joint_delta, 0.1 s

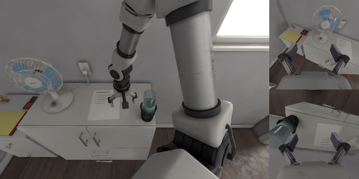R joints 155 6 135 -20 -18 47, 404 -268 250, 5 -1 -100, 51 86 2, 96. L joints 159 16 127 141 -32 11, 607 229 414, 83 -37 -42, -38 -92 7, 96. Torso joints 774. Camera 112 -55 728, 49 -49 -73, -71 -71 0

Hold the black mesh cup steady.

R476427529675595463500 L500502499496500501500
